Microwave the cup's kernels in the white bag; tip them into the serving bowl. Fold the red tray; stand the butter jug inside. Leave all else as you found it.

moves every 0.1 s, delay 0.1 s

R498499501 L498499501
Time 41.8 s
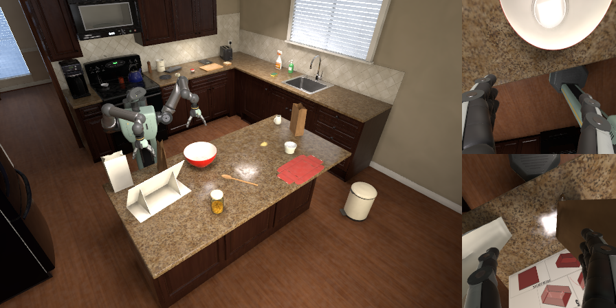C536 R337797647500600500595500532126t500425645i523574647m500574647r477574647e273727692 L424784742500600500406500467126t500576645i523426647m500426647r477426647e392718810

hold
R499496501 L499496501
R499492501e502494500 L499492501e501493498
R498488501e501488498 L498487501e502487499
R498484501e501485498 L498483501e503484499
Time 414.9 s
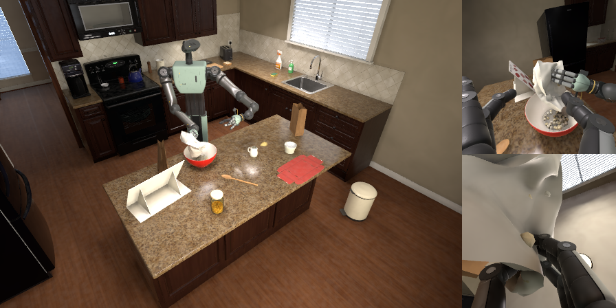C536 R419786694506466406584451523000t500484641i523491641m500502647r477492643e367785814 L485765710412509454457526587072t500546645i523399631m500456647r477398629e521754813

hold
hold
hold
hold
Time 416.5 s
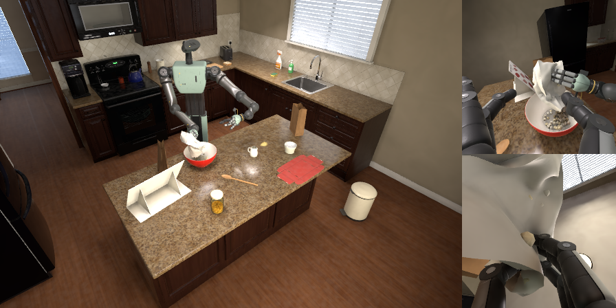C536 R419786694506466406584451523000t500484641i523490641m500502647r477492643e367785814 L485765710412509454457526587072t500546645i523399631m500456647r477398629e521754813

hold
hold
hold
hold
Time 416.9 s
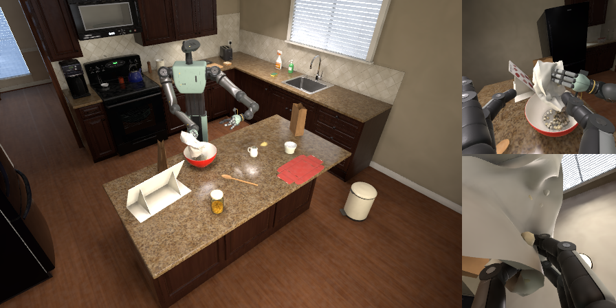C536 R419786694506466406584451523000t500485641i523490641m500502647r477492643e367785814 L485765710412509454457526587072t500546645i523399631m500456647r477398629e521754813

hold
hold
hold
hold
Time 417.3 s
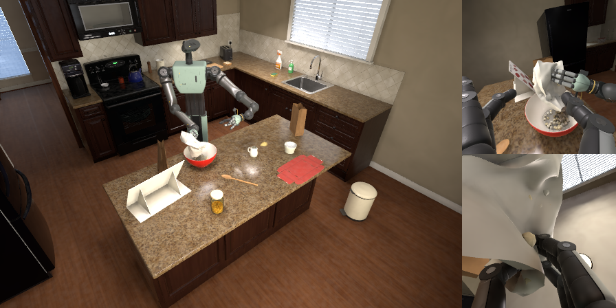C536 R419786694506466406584451523000t500485641i523490641m500503648r477492643e367785814 L485765710412509454457526587072t500546645i523399631m500456647r477398629e521754813

hold
Rm500483491
hold
hold
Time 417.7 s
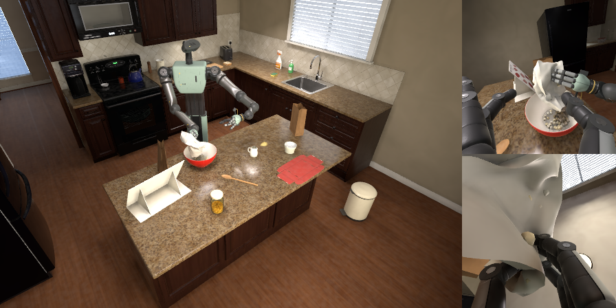C536 R419786694506466406584451523000t500485641i523490641m500503648r477492643e367785814 L485765710412509454457526587072t500546645i523399631m500456647r477398629e521754813

hold
hold
hold
hold
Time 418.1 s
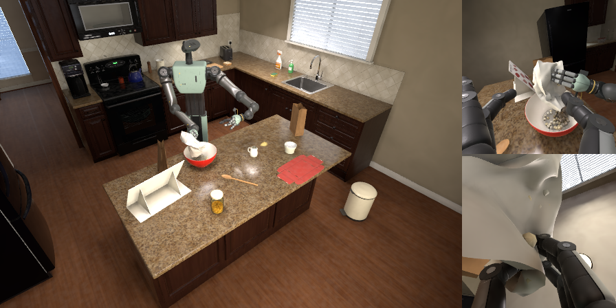C536 R419786694506466406584451523000t500485641i523490641m500503648r477492643e367785814 L485765710412509454457526587072t500546645i523399631m500456647r477398629e521754813

hold
hold
hold
R499485501
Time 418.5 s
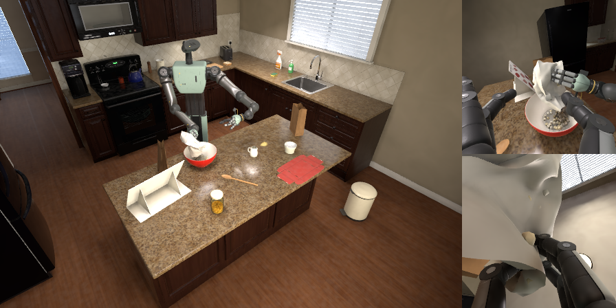C536 R419786694506466406584451523000t500485641i523490641m500503648r477492643e367785814 L485765710412509454457526587072t500546645i523399631m500456647r477398629e521754813

R499473501499499500500
R503469499496497501500
R506474497493494502500
R511480496491492502500
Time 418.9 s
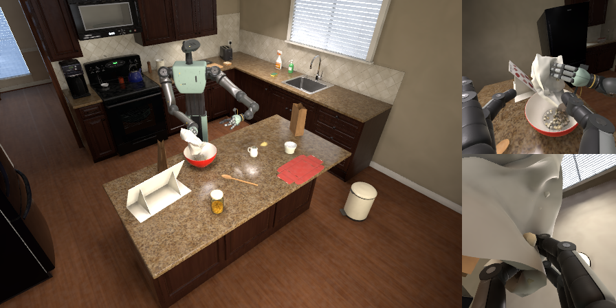C536 R420778694508464407584452526000t500485641i523490641m500503648r477491642e362785812 L484765710412509454457526587072t500546645i523399631m500456647r477398629e521754813

R511486495490492502500
R512487495489491503500
R510483496490491503500
R505463498494495502500
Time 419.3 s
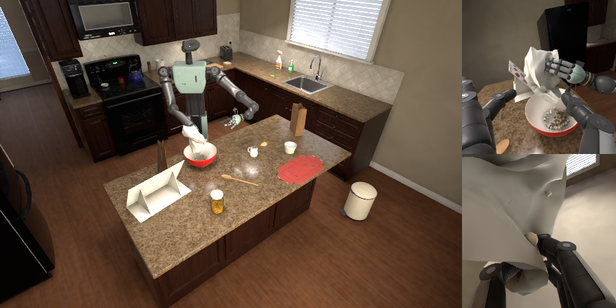C536 R426771691520451415581460542000t500485641i523491642m500503648r477492643e364781807 L485765709412509454457526587072t500546645i523399631m500456647r477398629e521754813

R500451501
R497493502
R498539502e531501513
R500515502500499500500
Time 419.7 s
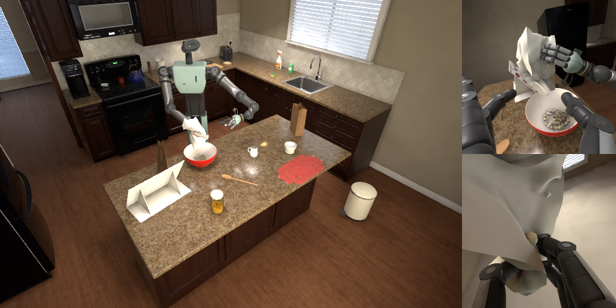C536 R427759690525447419580464548000t500486641i523491642m500504648r477492643e360779804 L484765710412509454457526587072t500546645i523399631m500456647r477398629e521754813

R502463502
R498478502
R496534503e526500509
R497525503
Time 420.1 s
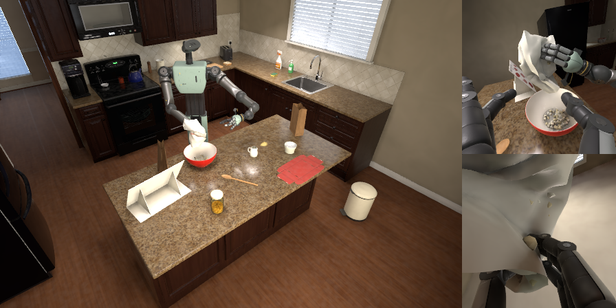C536 R428758690525447419579464549000t500486641i523491642m500504648r477493644e360780805 L485765709412509454457526587072t500546645i523399631m500456647r477398629e521754813

R501471503
R499474501
R497529501
R497529501
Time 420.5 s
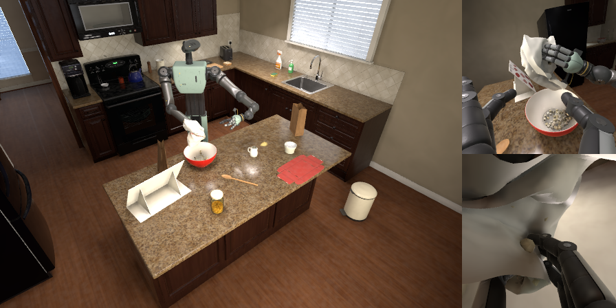C536 R428758690525446419579464549000t500486640i523492642m500504648r477493644e360781806 L485765709412509454457526587072t500546645i523399631m500456647r477398629e521754813

R500475502
R499472502
R497524503
R497532502
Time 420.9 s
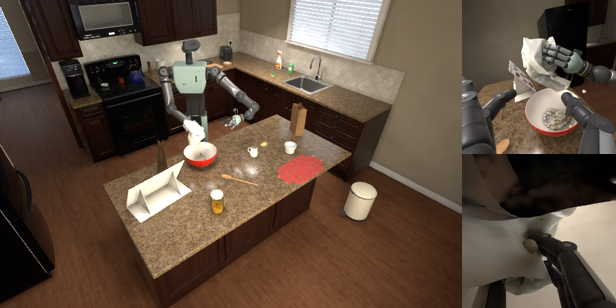C536 R428757690525446419579464549000t500486640i523492642m500504648r477493643e360781806 L485765709412509454457526587072t500546645i523399631m500456647r477398629e521754813

R500480502
R499469501
R497517502
R497550502e532498511
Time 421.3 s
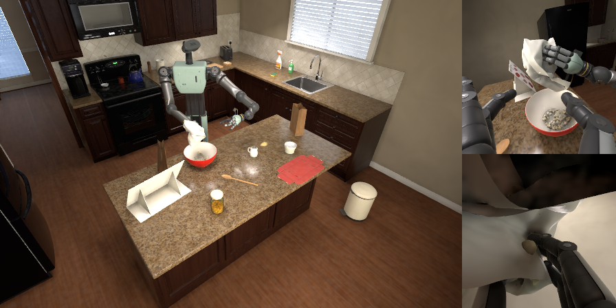C536 R428757690525446419579464549000t500487640i523492642m500504649r477493643e360781806 L485765709412509454457526587072t500546645i523399631m500456647r477398629e521754813

R500529503
R501503502
R498494502
hold
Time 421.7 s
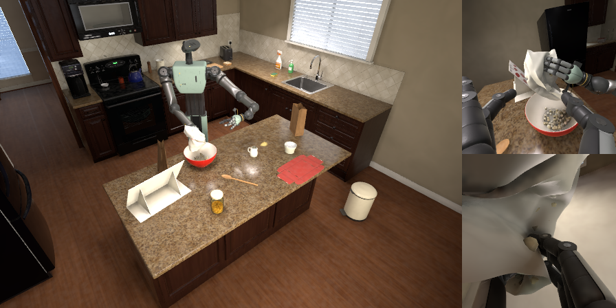C536 R428769690525447419579464549000t500487640i523492642m500504649r477493644e367781809 L485765709412509454457526587072t500546645i523399631m500456647r477398629e521754813

R497499502
hold
hold
hold
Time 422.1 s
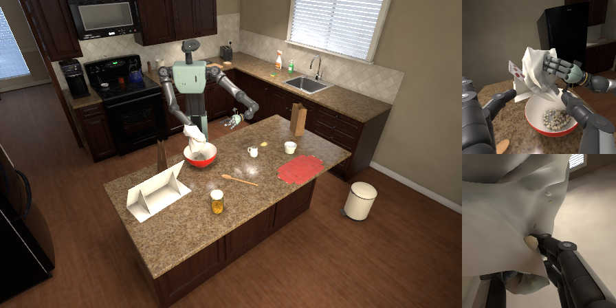C536 R428769690525447419580464549000t500487640i523492642m500504649r477493644e366781809 L484765710412509454457526587072t500546645i523399631m500456647r477398629e521754813

hold
hold
R497498503
R497498503
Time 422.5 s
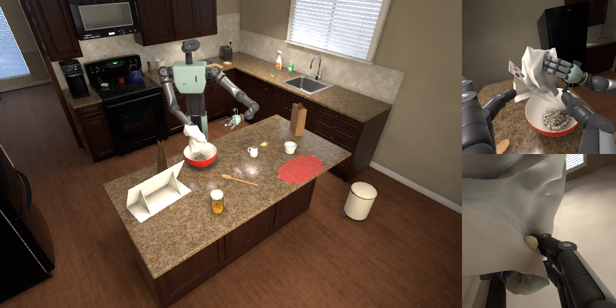C536 R428769690525447419580464549000t500487640i523492642m500504649r477494644e366781809 L485765710412509454457526587072t500546645i523399631m500456647r477398629e521754813

hold
hold
hold
hold
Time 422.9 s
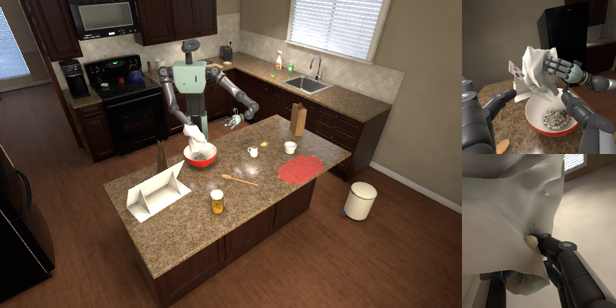C536 R428769691525447419580464548000t500487640i523492642m500504649r477494644e366782809 L484765710412509454457526587072t500546645i523399631m500456647r477398629e521754813

hold
hold
hold
Rt500512495
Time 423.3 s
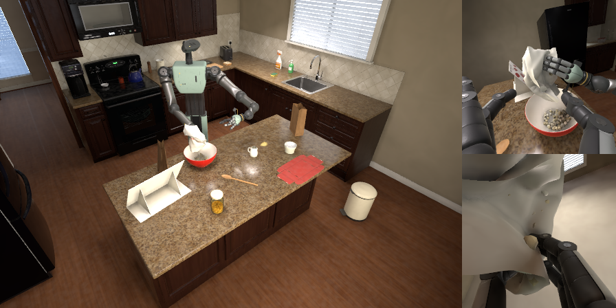C536 R428769691525447419580464549000t500487640i523492642m500504649r477494644e366782809 L485765710412509454457526587072t500546645i523399631m500456647r477398629e521754813

hold
hold
hold
hold
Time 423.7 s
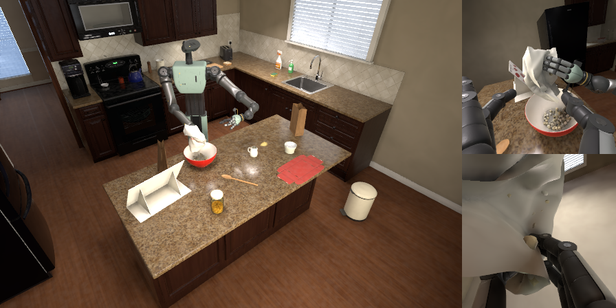C536 R428769691525447419580464549000t500487640i523492643m500504649r477494644e366782809 L485765710412509454457526587072t500546645i523399631m500456647r477398629e521754813

hold
hold
hold
hold
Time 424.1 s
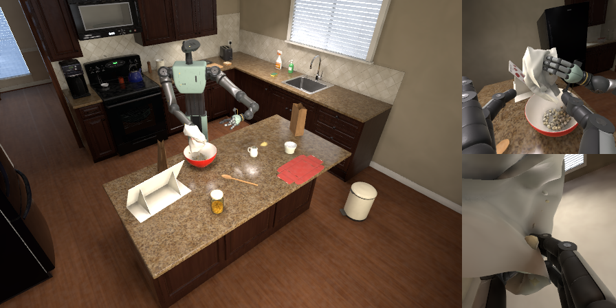C536 R428769691525447419580464549000t500487640i523492643m500504649r477494644e366782809 L485765710412509454457526587072t500546645i523399631m500456647r477398629e521754813

hold
hold
hold
hold
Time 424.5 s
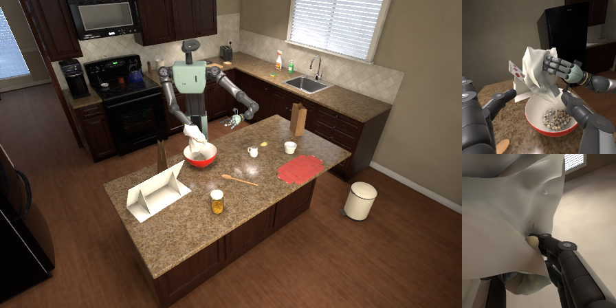C536 R428769691525447419580464549000t500488639i523493643m500504649r477494644e366782809 L485765710412509454457526587072t500546645i523399631m500456647r477398629e521754813

hold
hold
hold
hold
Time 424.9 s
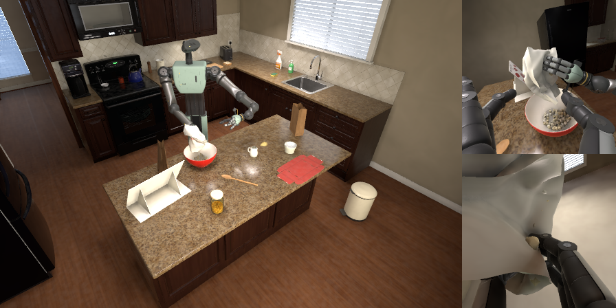C536 R428769691525447419580464549000t500488639i523493643m500504649r477494644e366782809 L485765710412509454457526587072t500546645i523399631m500456647r477398629e521754813

hold
hold
hold
hold
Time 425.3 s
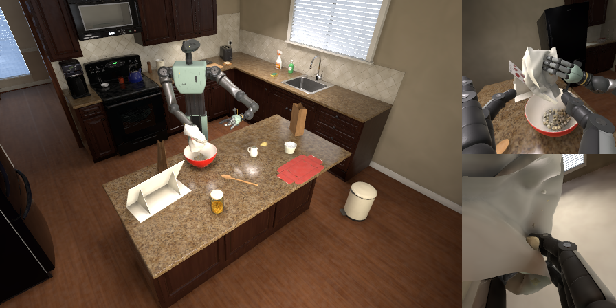C536 R428769691525447419580464549000t500488639i523493643m500504649r477494644e366782809 L485765710412509454457526587072t500546645i523399631m500456647r477398629e521754813

hold
hold
hold
hold
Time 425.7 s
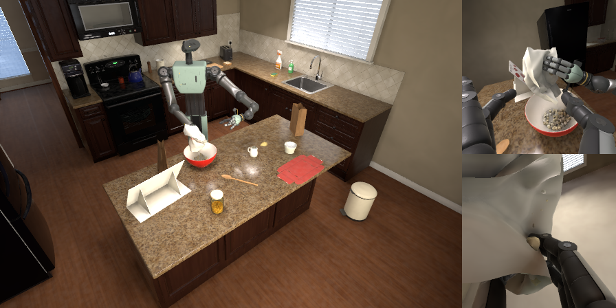C536 R428769691525447419580464549000t500488639i523493643m500504649r477494644e366782809 L485765710412509454457526587072t500546645i523399631m500456647r477398629e521754813

hold
hold
hold
hold
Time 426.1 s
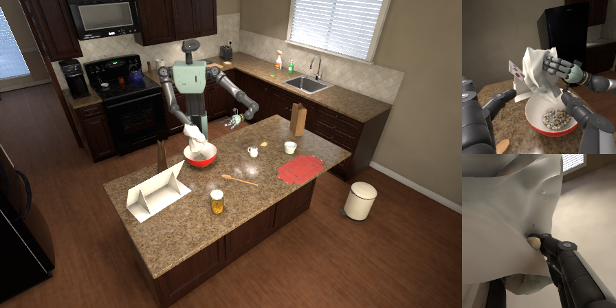C536 R428769691525447419580464549000t500488639i523493643m500504649r477494644e366782809 L485765710412509454457526587072t500546645i523399631m500456647r477398629e521754813

hold
hold
hold
hold
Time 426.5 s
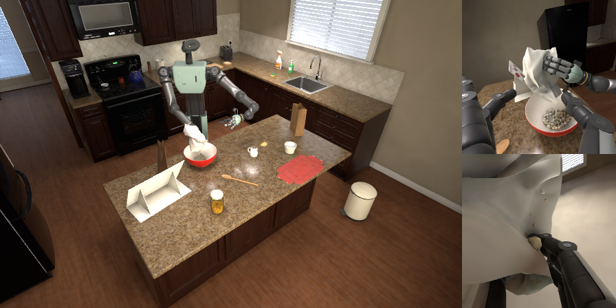C536 R428769691525447419580464549000t500488639i523493643m500504649r477494644e366782809 L485765710412509454457526587072t500546645i523399631m500456647r477398629e521754813

hold
hold
hold
hold
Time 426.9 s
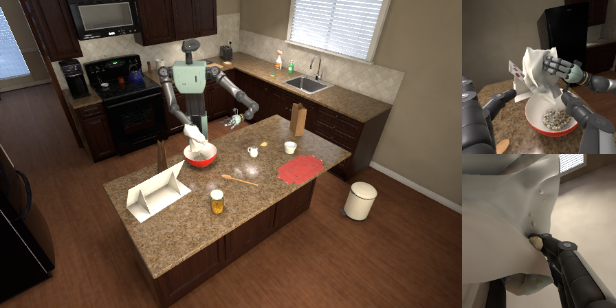C536 R428769691525447419580464549000t500488639i523493643m500504649r477494644e366782809 L485765710412509454457526587072t500546645i523399631m500456647r477398629e521754813

hold
hold
hold
hold
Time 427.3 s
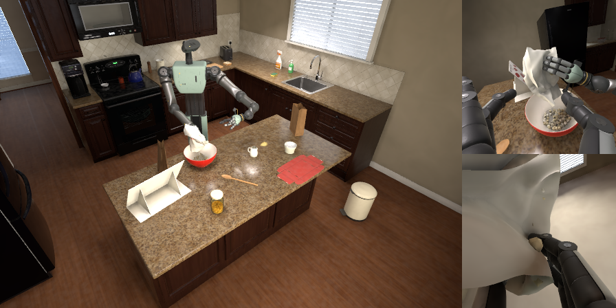C536 R428769691525447419580464549000t500488639i523493643m500504649r477495644e366782809 L485765710412509454457526587072t500546645i523399631m500456647r477398629e521754813

hold
hold
hold
hold
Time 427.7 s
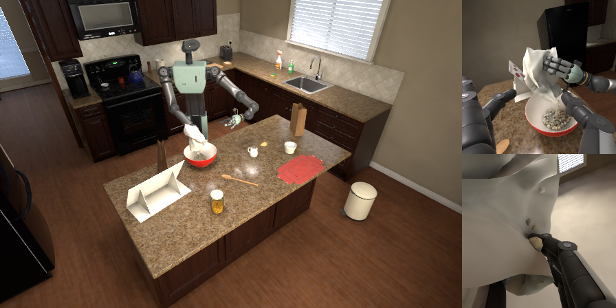C536 R428769691525447419580464549000t500488639i523493643m500504649r477495644e366782809 L485765710412509454457526587072t500546645i523399631m500456647r477398629e521754813

hold
hold
hold
hold
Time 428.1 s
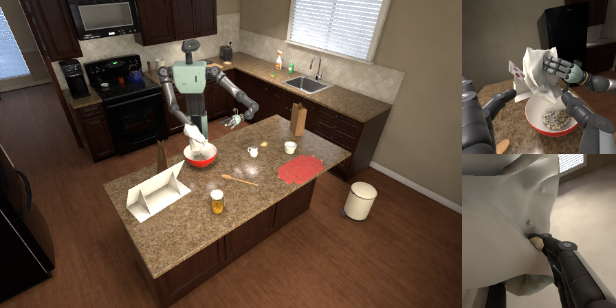C536 R428769691525447419580464549000t500489639i523493643m500505649r477495644e366782809 L485765710412509454457526587072t500546645i523399631m500456647r477398629e521754813

hold
hold
hold
hold
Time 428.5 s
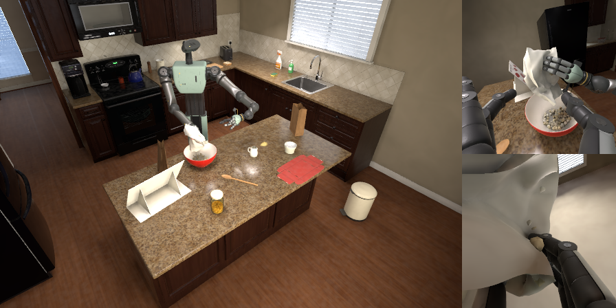C536 R428769691525447419580464549000t500489639i523493643m500505649r477495644e366782809 L485765710412509454457526587072t500546645i523399631m500456647r477398629e521754813

hold
hold
hold
hold
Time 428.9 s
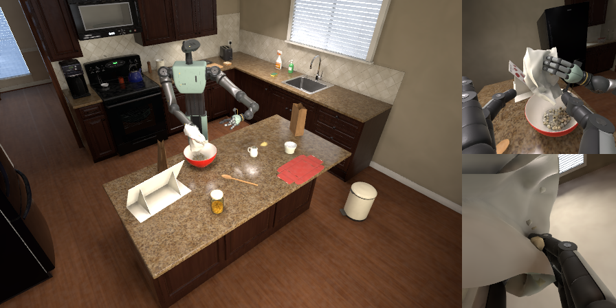C536 R428769691525447419580464549000t500489638i523493643m500505649r477495644e366782809 L485765710412509454457526587072t500546645i523399631m500456647r477398629e521754813

hold
Rt500510497
hold
hold
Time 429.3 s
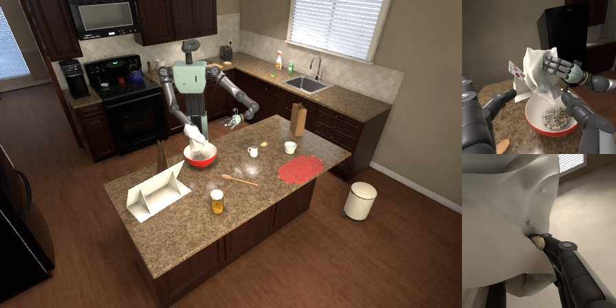C536 R428769691525447419580464549000t500489638i523493643m500505649r477495644e366782809 L485765710412509454457526587072t500546645i523399631m500456647r477398629e521754813

hold
hold
hold
hold
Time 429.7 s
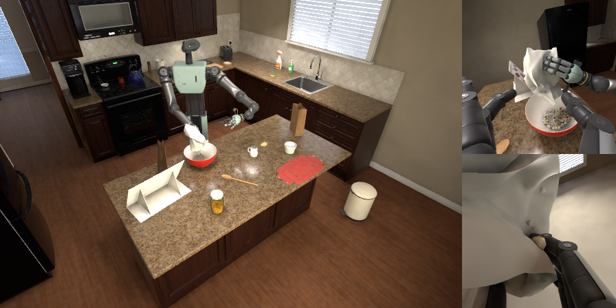C536 R428769691525447419580464549000t500489638i523493643m500505649r477495645e366782809 L485765710412509454457526587072t500546645i523399631m500456647r477398629e521754813

hold
hold
hold
hold
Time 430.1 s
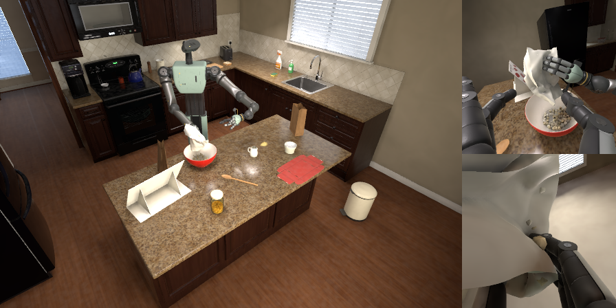C536 R428769691525447419580464549000t500490638i523493643m500505649r477495645e366782809 L485765710412509454457526587072t500546645i523399631m500456647r477398629e521754813

hold
hold
hold
hold
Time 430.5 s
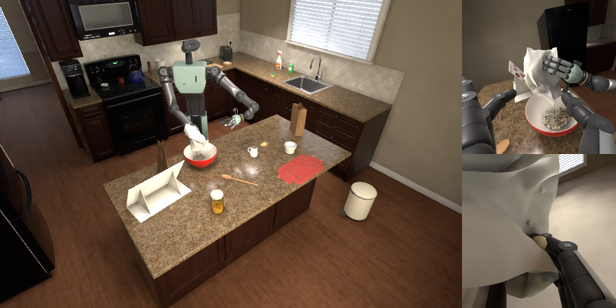C536 R428769691525447419580464549000t500490638i523493643m500505649r477495645e366782809 L485765710412509454457526587072t500546645i523399631m500456647r477398629e521754813

hold
hold
hold
R503472487504499502500
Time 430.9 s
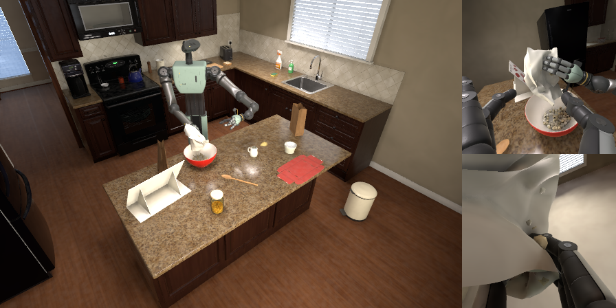C536 R428769691525447419580464549000t500490638i523493643m500505649r477495645e366782809 L485765710412509454457526587072t500546645i523399631m500456647r477398629e521754813

R507455479507497503500
R500491499
R492541522502499501500i500493496
R496513507
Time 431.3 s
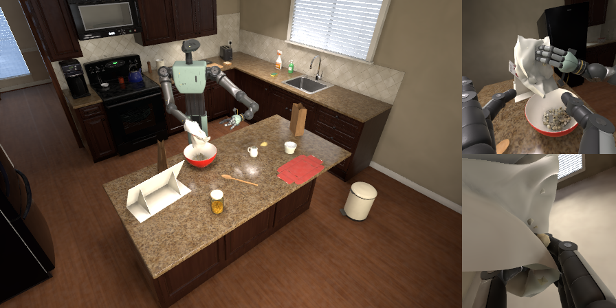C536 R430760686529452417579463549000t500490638i523494644m500506650r477495645e361780805 L485765709412509454457526587072t500546645i523399631m500456647r477398629e521753813

R505462484
R501484496
R494534519
R496514507
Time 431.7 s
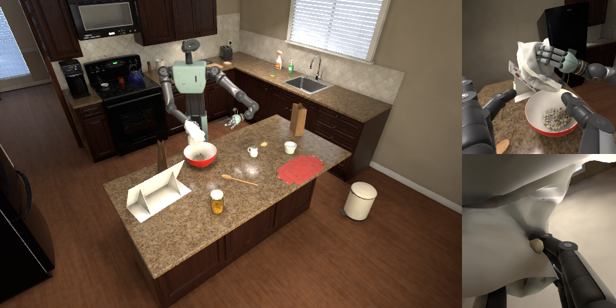C536 R430760686529453417579463549000t500490638i523494644m500506650r477495645e360780805 L485765710412509454457526587072t500546645i523399631m500456647r477398629e521753813

R502464485i500491495
R500484497
R494537519
R497514506t500509497
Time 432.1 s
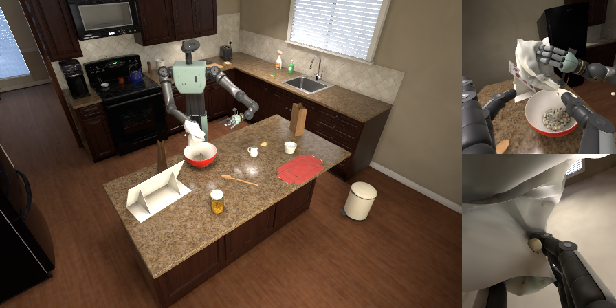C536 R429760686529453417579463549000t500490638i523495644m500506650r477495645e360780806 L484765710412509454457526587072t500546645i523399631m500456647r477398629e521753813

R503463484
R500484497
R493538519
R496515507
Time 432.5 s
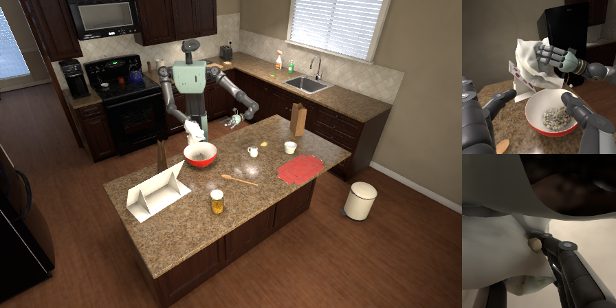C536 R430759686529453417579463549000t500490638i523494644m500506650r477495645e360780806 L485765710412509454457526587072t500546645i523399631m500456647r477398629e521753813

R503463485e505481481
R501484497
R492538522
R490515525
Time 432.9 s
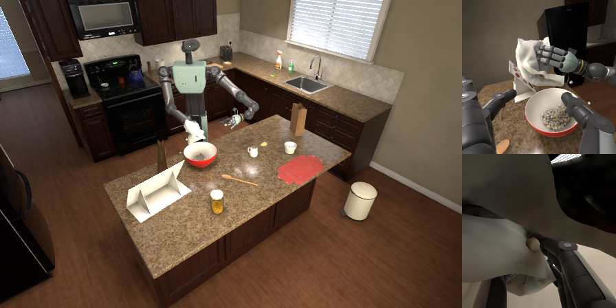C536 R429759687529452417579463549000t500490638i523495644m500506650r477495645e360780805 L484765710412509454457526587072t500546645i523399631m500456647r477398629e521753813

R494463513
R500472495
R504523483e533491499
R506545480e544491503
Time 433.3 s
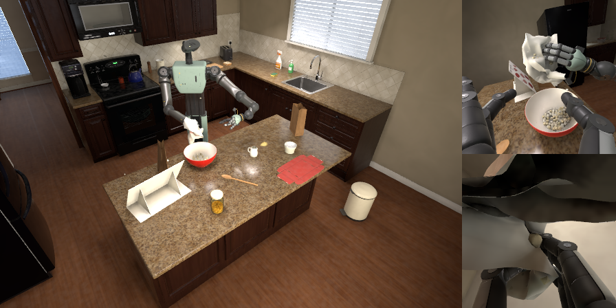C536 R428757691529453417579463549000t500491638i523494644m500506650r477495644e355783807 L484764710412509454457526587072t500546645i523399631m500456647r477398629e521754813

R502512497e513499503
R496471516e478511505
R490456524e471512504
R493491509e499502502
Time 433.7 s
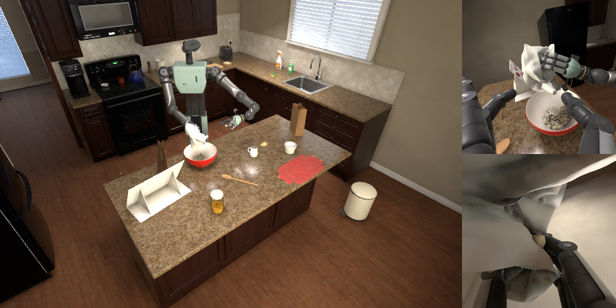C536 R429762688529453417579463548000t500491638i523494644m500506650r477494644e359784810 L485765709412509454457525587072t500546645i523399631m500456647r477398629e521754813

R501529487e531491500
R508543480e539486497
R505507497e507496498
R495465516e472507498
